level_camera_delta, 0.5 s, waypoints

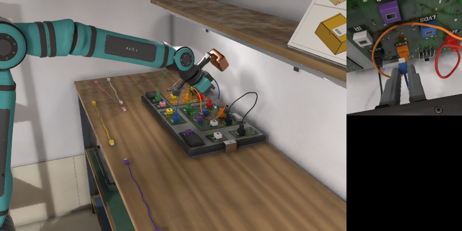R 149 512 1262, 60 76 24, -36 0 93, 13. Base. Camera 616, 0 41 91, 100 1 0

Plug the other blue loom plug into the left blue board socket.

R503513501500500500487 B500500500
